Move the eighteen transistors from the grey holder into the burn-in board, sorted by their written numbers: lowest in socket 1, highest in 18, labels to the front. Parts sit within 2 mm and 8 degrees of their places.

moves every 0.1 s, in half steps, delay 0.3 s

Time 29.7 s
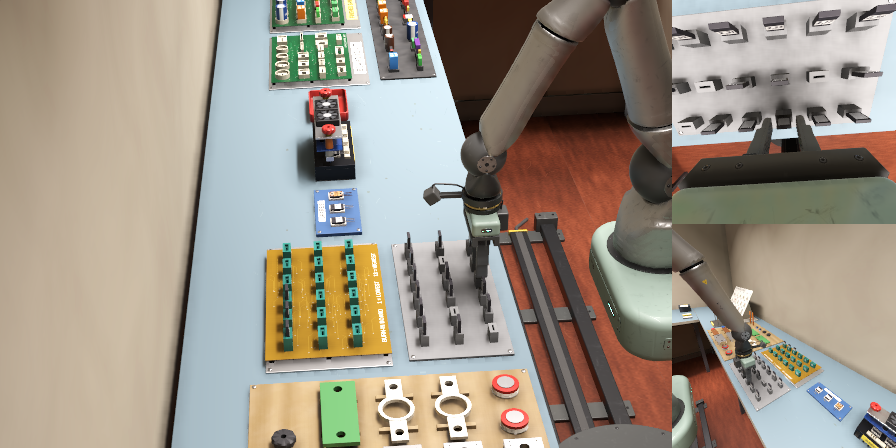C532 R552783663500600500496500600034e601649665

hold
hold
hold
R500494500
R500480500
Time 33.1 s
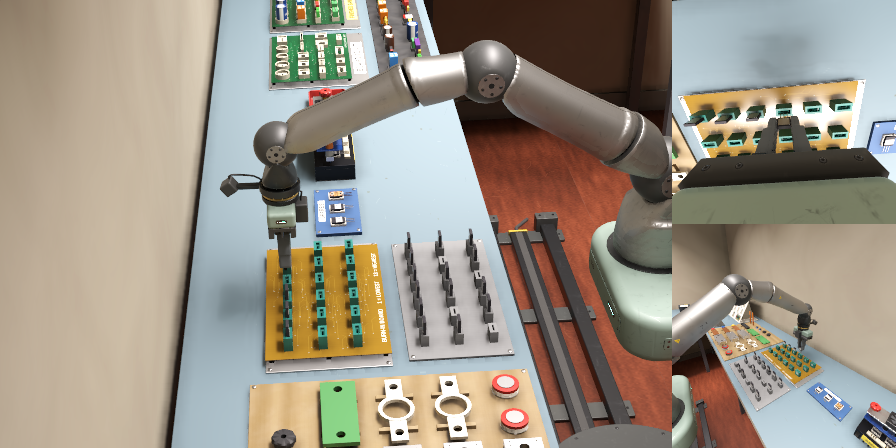C532 R466773659500600500496500600019e552686662

R502520501
R500524500
R500524500
R502520501
R500516500
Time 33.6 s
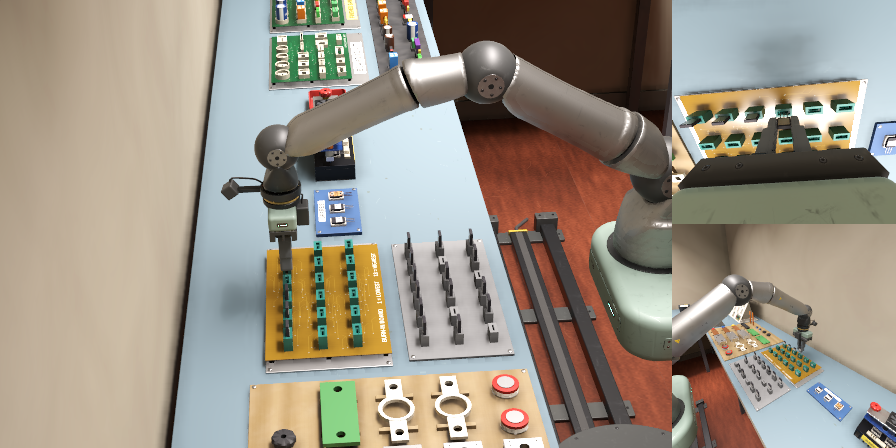C532 R466775659500600500496500600019e551687662

R500510500
R500508500
hold
hold
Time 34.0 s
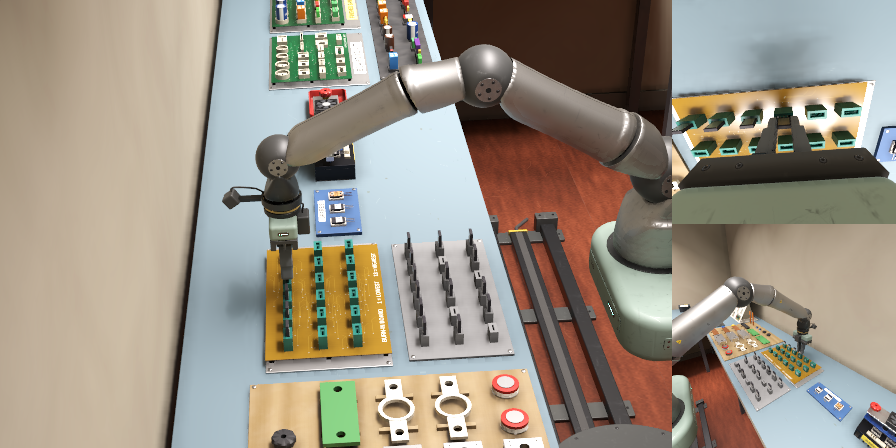C532 R466780659500600500496500600019e550689662

hold
R501500498500500500515
hold
R500500500
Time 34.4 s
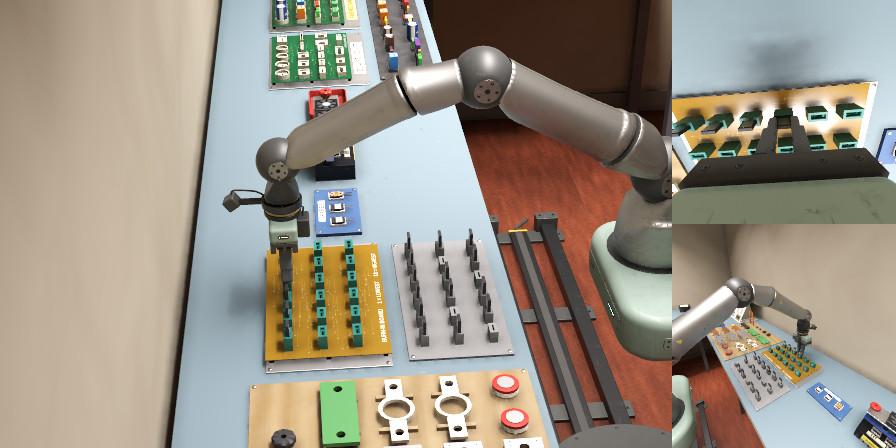C532 R466781659500600500496500600019e550689662

hold
R500490500
R500474500
R504466500
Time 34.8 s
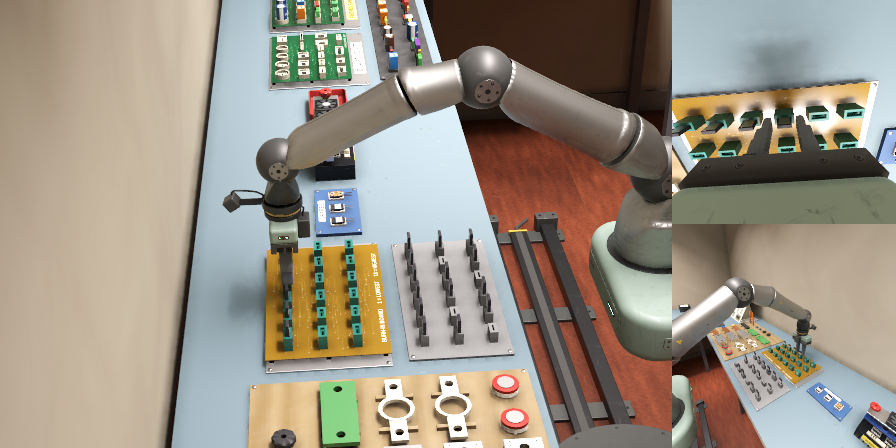C532 R466781659500600500496500600034e550689662

R509472499
R526484493
R550492487
R572496481
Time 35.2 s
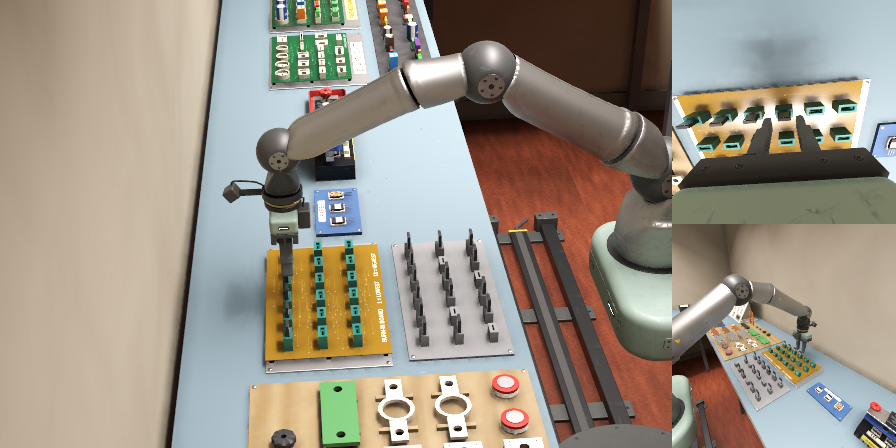C532 R467776659500600500496500600034e552687662

R587498476
R596498475
R600498474
R597500476
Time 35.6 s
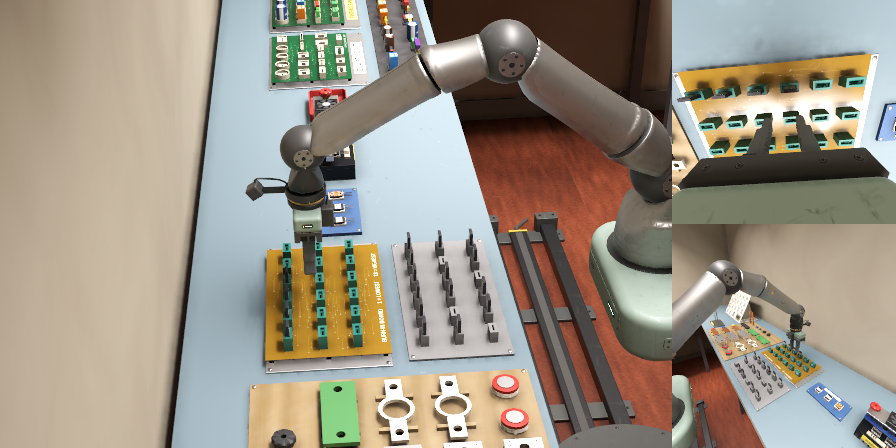C532 R479774656500600500496500600034e559677661

R597500476
R597500476
R598500474
R598500474
